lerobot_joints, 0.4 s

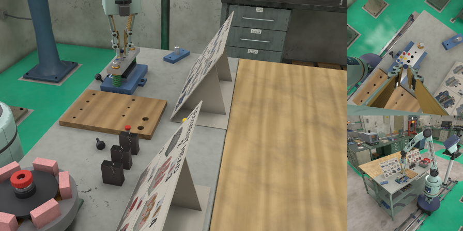R joints 56 13 126 20 42 -102, 388 -403 1006, 19 12 -97, 52 -86 -1, 17. Torso joints 15. Base. Camera -727 -860 1515, 81 18 -56, 24 -97 2
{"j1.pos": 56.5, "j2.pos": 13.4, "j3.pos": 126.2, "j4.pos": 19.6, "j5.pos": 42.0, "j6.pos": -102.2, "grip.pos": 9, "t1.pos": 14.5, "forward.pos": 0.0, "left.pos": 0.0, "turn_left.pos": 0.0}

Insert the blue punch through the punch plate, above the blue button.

{"j1.pos": 56.4, "j2.pos": 14.9, "j3.pos": 127.7, "j4.pos": 20.7, "j5.pos": 38.9, "j6.pos": -103.7, "grip.pos": 0, "t1.pos": 14.5, "forward.pos": 0.0, "left.pos": 0.0, "turn_left.pos": 0.0}
